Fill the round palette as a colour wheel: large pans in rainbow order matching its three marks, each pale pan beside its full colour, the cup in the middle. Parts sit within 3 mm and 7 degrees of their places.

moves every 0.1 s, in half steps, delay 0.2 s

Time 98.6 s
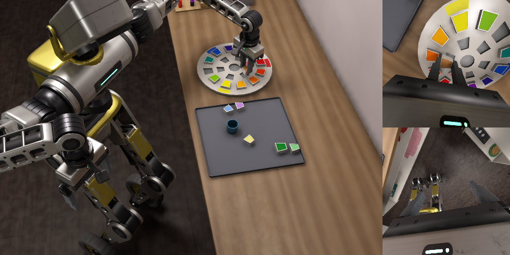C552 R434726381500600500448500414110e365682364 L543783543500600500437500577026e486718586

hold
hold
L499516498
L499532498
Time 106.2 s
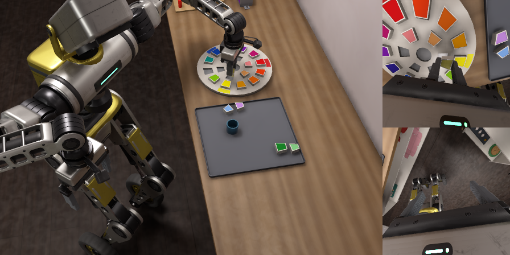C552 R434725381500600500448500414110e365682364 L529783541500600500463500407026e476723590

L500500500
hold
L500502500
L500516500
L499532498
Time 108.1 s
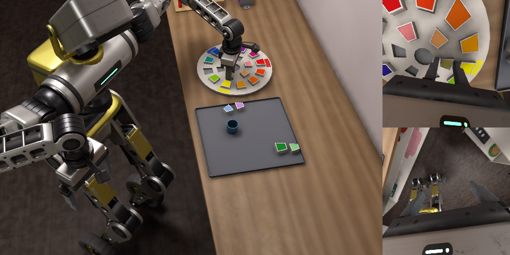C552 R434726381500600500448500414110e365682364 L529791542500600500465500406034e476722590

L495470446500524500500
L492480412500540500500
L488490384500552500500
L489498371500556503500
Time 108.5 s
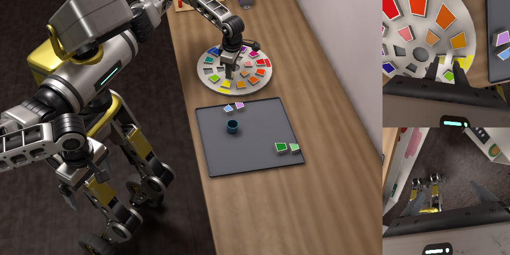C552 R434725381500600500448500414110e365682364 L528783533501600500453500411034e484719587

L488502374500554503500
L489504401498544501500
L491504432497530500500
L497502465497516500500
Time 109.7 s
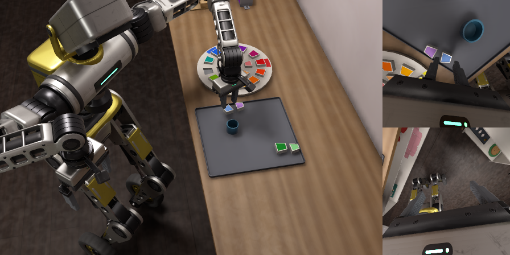C552 R434726381500600500448500414110e365682364 L525786500500600500416500446034e510710566

L500518500
hold
hold
L500500500500500500489
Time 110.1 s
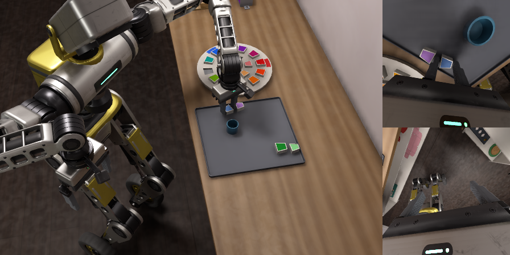C552 R434726381500600500448500414110e365682364 L525792500500600500416500446034e511711565

hold
hold
hold
L500500500500500500496
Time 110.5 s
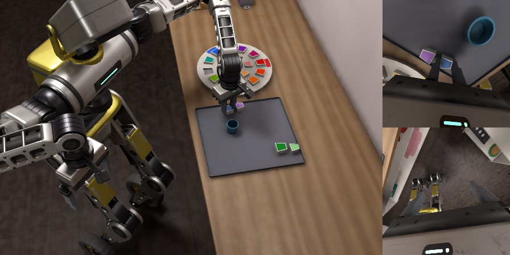C552 R434726381500600500448500414110e365682364 L525792500500600500416500446026e511711565

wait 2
L500478500
L500458503500498500500
L500454517500488500500
L499460536500474500500
L501472562500454500500
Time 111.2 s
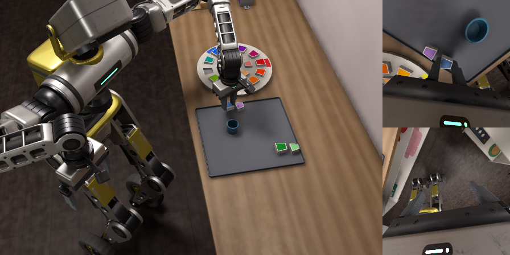C552 R434726381500600500448500414110e365682364 L525785501500600500418500443026e508710569

L501484582500440500500
L502492596501428502500
L502496606501420502500
L501500609502418499500e404544549
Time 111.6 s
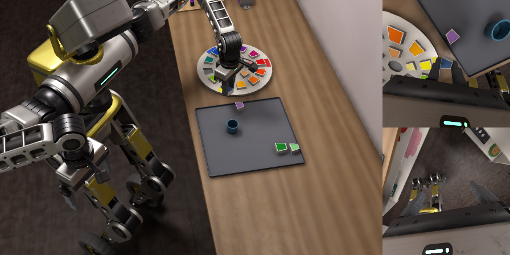C552 R434726381500600500448500414110e365682364 L525780518500600499451499413026e493715582

L500502610502418499500
L500502610501418502500
L501504609501420502500
L502508600502426499500e438518511
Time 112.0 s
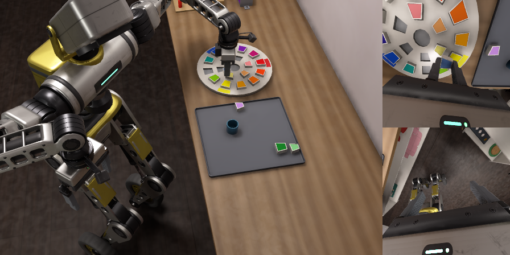C552 R434725381500600500448500414110e365682364 L525780543500600499512499401026e472723591

L501510589502434499500e449520505
L500510567500450500500e467512502
L499510546501468502500e481506502
L500506523503484500500
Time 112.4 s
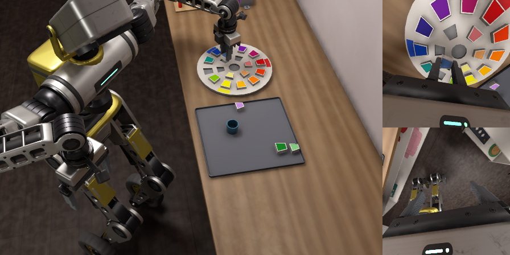C552 R434725381500600500448500414110e365682364 L525782562500600499558499419026e460727593

hold
L502500499500500500500
hold
L500504500
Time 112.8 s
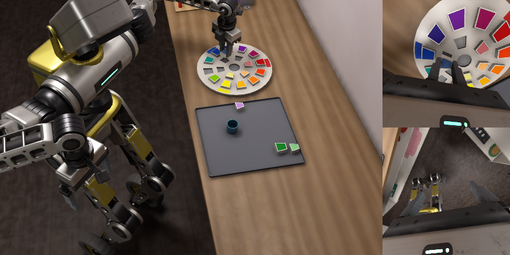C552 R434726381500600500448500414110e365682364 L525783565500600500564500423026e459727593

L499518498
L499530498
L502530499
L500524500
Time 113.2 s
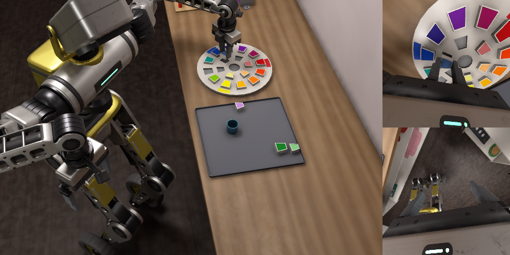C552 R434726381500600500448500414110e365682364 L525787565500600500564500423026e459727593

L499516498
L500510500500500500510
L500504500500500500508
hold
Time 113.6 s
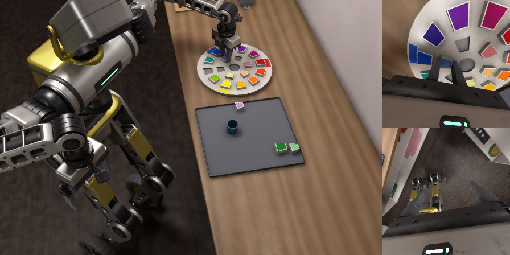C552 R434726381500600500448500414110e365682364 L525791565500600500564500423036e460726593

L500500500
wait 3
Le502480503
Le506460505
Le512456503
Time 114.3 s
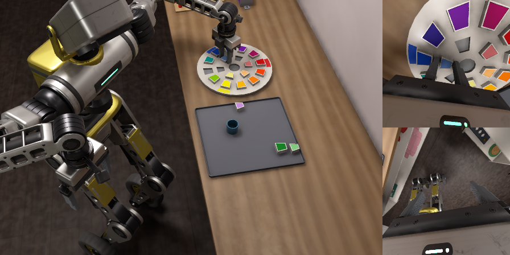C552 R434726381500600500448500414110e365682364 L525791565500600500564500423034e460725594

Le510458503
Le511460502
Re502500499 Le512460499
Le509464498
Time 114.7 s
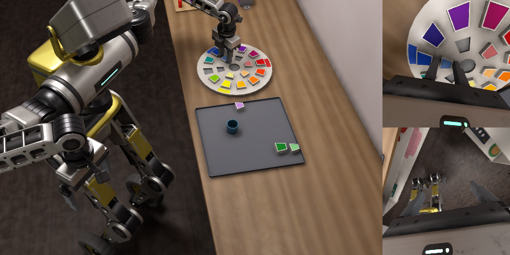C552 R434726381500600500448500414110e365682364 L525791565500600500564500423034e463715594

Le510464497
Le514464495
Le515466494
Le511468494
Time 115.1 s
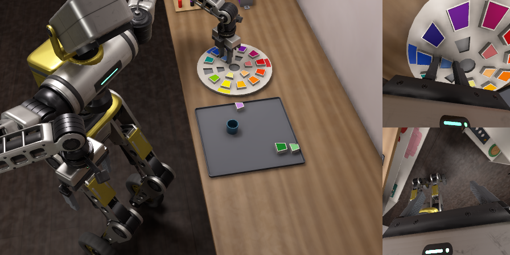C552 R434726381500600500448500414110e365683364 L525791565500600500564500423034e465707593

Le512468493
Le516470491
Le513466490
Le514470489
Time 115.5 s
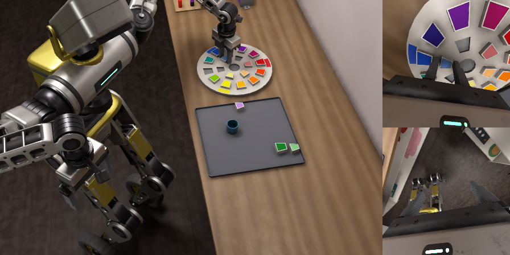C552 R434725381500600500448500414110e365682364 L525791565500600500564500423034e469700592

Le514470489
Le516470488
L501498502e515470486
L500484500e503476490
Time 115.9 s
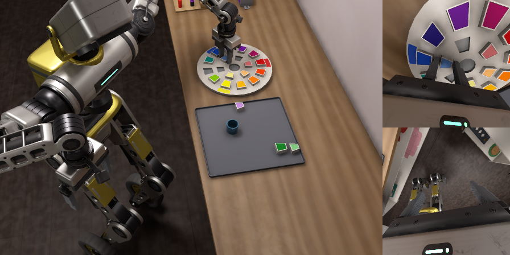C552 R434725381500600500448500414110e365682364 L525791565500600500564500423034e472694589

L500470497
L502466483500492500500
L507470462500480500500
L511480434500464500500
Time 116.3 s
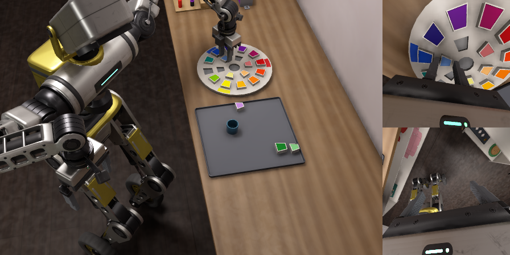C552 R434726381500600500448500414110e365683364 L525787564500600500565500424034e472689588

L514490408500452500500
L518494390500444500500
L522498379500436500500
L523500373500434500500
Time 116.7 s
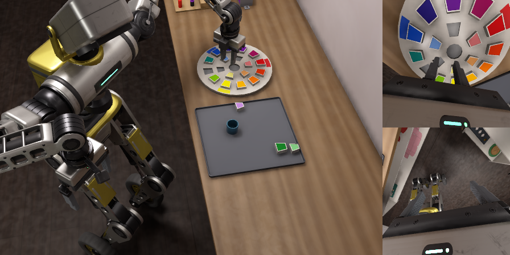C552 R434725381500600500448500414110e365683364 L528783547500600500584500446034e480696587

L521502374500434500500
L521504384499438498500
L518506397499444498500e565596437
L512504419500456500500
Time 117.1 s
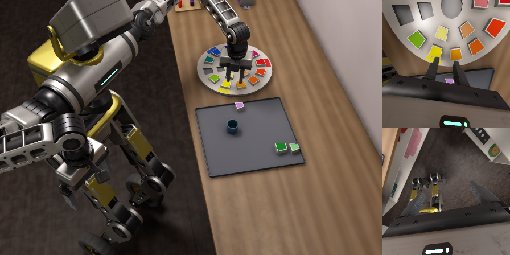C552 R434725381500600500448500414110e365683364 L533782520500600500600500492034e497721579

L508504444500470500500
L504504472500484500500
L501502492
hold
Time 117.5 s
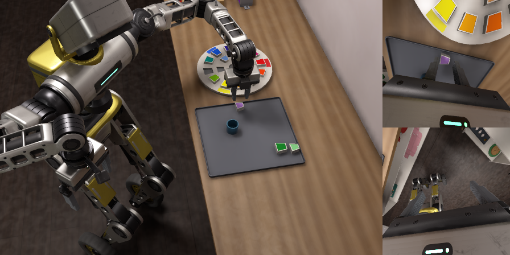C552 R434726381500600500448500414110e365682364 L535783504500600501598500521034e505731569

hold
L500500500
L500502500
L500516500
L497534500498500501500
L499538498
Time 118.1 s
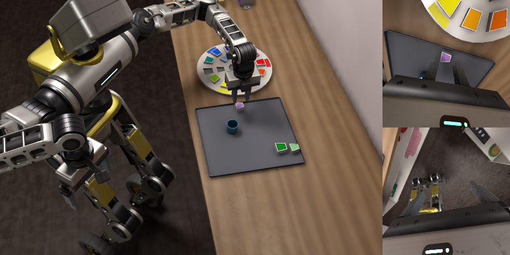C552 R434726381500600500448500414110e365682364 L536784504500600501597500522034e505732569

L500534500
L500520500
hold
hold
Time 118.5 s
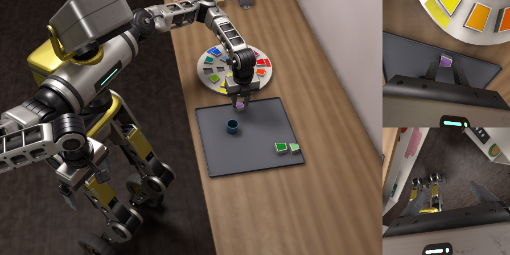C552 R434726381500600500448500414110e365682364 L535792504499600500597501522034e504734569

L500500500499500498489
hold
hold
hold
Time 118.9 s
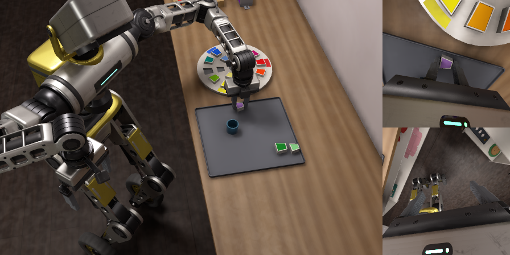C552 R434726381500600500448500414110e365682364 L535792504500600499597500522026e504733569

L500478500500500500496
L500458503500502500500
L501454514500514500500
L501460529500528500500
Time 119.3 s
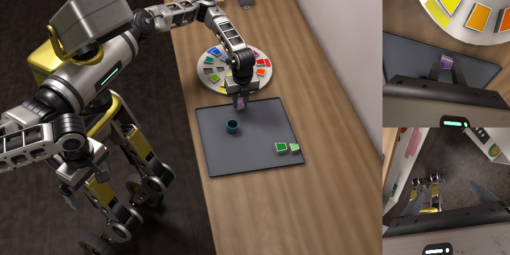C552 R434726381500600500448500414110e365682364 L535787504500600499598500522026e504732570

L503472548500548500500
L503482565500564500500
L504490579501576502500
L503496588501584502500
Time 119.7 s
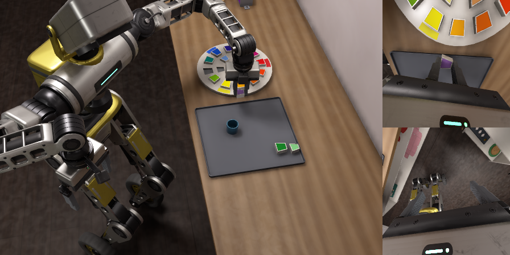C552 R434726381500600500448500414110e365682364 L536781514500600499599500487026e499723577

L504500589500588500500
L505500591500590500500
L505500591500590500500
L504500589500590500500e458448514
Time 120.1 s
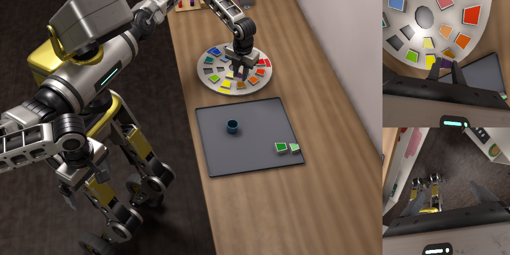C552 R434726381500600500448500414110e365682364 L537780534499600500571500429026e489707584

L504502589502590499500e461460511
L504504589502588499500e467470509
L504506582500582500500
L504510572500572500500
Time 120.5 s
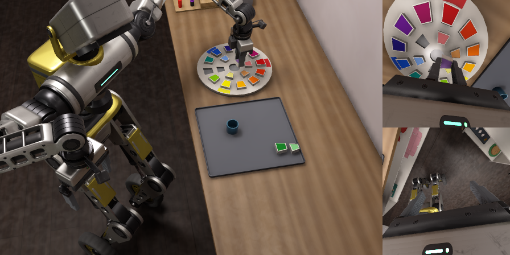C552 R434725381500600500448500414110e365682364 L538781554500600500511500401026e480697587

L503510555502556499500
L502510536502538499500
L502506519500520500500
hold
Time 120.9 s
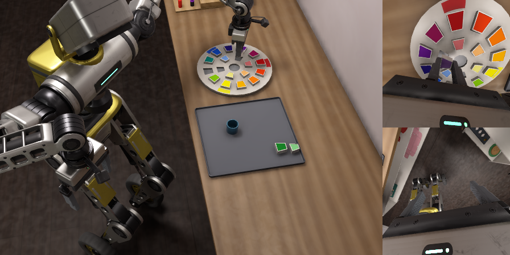C552 R434726381500600500448500414110e365682364 L538783566500600500468500405026e478695587

hold
hold
L497518500
L497534500500502500500
L500532500
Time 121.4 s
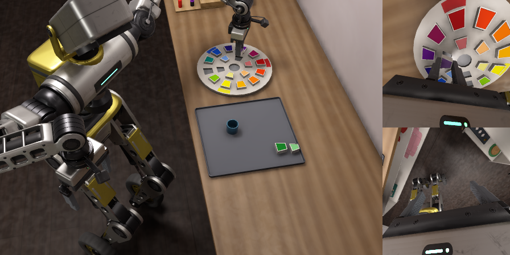C552 R434726381500600500448500414110e365682364 L539784567500600500466500406026e478695587

L500524500
L499516498
L500510500500500500510
L500504500500500500508
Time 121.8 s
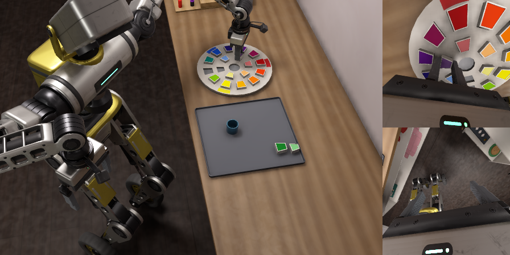C552 R434726381500600500448500414110e365682364 L538790567500600500465500406026e480698587

hold
hold
hold
hold
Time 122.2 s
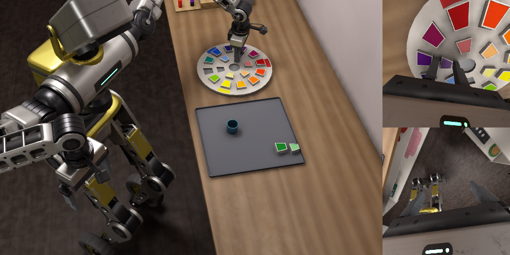C552 R434726381500600500448500414110e365682364 L538791567500600500465500406034e480698587

L500484500
L500468497
L506464481500506500500
L514468462500512500500
L525480436500518500500
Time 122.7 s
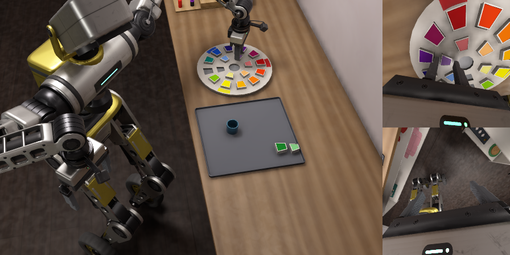C552 R434725381500600500448500414110e365682364 L539786565501600500463500407034e479696587

L533488413500524500500
L540494396501530502500
L542498386500532500500
L544500382500534500500
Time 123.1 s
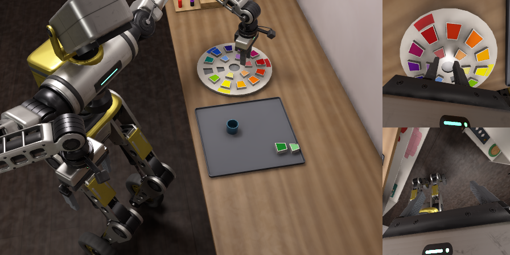C552 R434726381500600500448500414110e365682364 L546782547500600500447500415034e488706585

L546500384500534500500
L544500382500532500500e572586422
L543500381500532500500e571566407
L543500381500534500500
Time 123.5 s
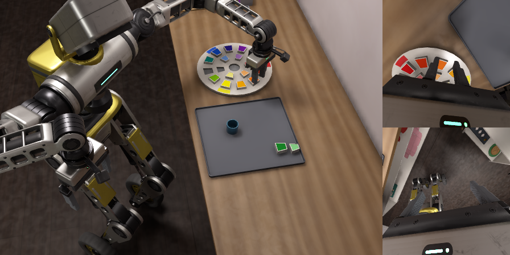C552 R434726381500600500448500414110e365683364 L556782521500600500427500431034e504727571

L544502382499534498500
L544502382499534498500
L543500383500534500500
L539500391500532500500
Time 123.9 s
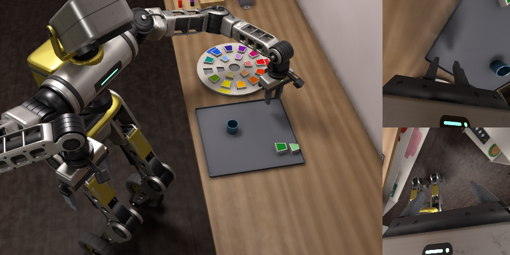C552 R434725381500600500448500414110e365683364 L565782495500600500412500452034e517736547

L536500404499528498500
L528502427499520498500
L519502451499514498500
L510502477
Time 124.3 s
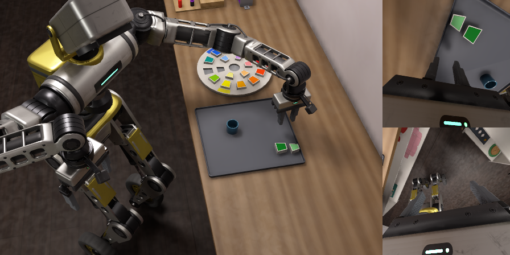C552 R434726381500600500448500414110e365683364 L573782474499600501404500472034e523735525

hold
L500500500
hold
B501500499
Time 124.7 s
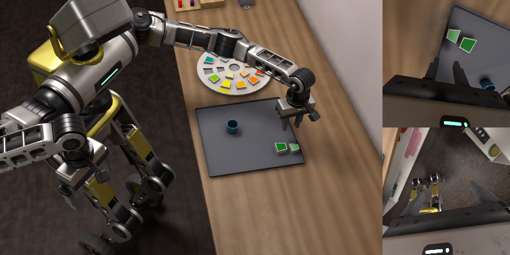C552 R434725381500600500448500414110e365683364 L574782471500600500403500475034e523734521

B505500491
B511500478
B514500472
B510500479
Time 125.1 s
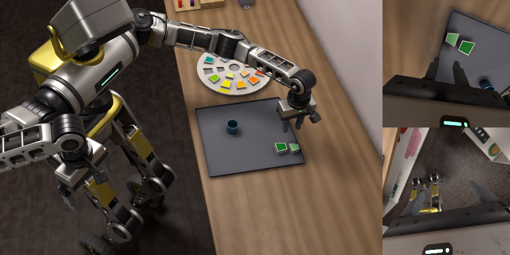C552 R433725379500600500446500416110e363683364 L576782465500600500403500477034e526734517

hold
hold
hold
hold
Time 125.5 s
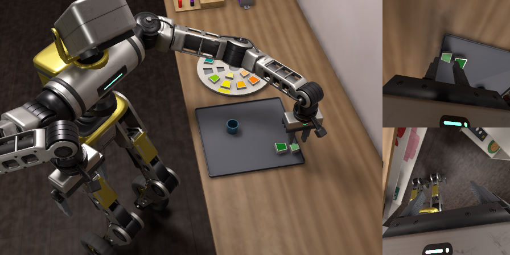C552 R431725377500600500442500418110e361683365 L577782457500600500402500481034e530734511

hold
hold
L486500485500506500500
L469500468500512500500
L449500445500518500500
